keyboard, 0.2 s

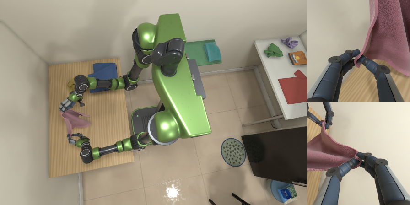R -493 1065 253, -67 24 -70, -17 -97 -18, 0, tips 0 -7 145, 12 3 146, -12 4 147. L -493 1233 105, -88 27 40, 48 59 65, 0, tips 0 5 145, 12 -5 147, -12 -3 146. Base. Camera 1524, 8 95 29, 100 -9 0

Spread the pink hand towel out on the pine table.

R> a7 f2 w6 q2 L> a6 r20 s10 k7 e2 j2
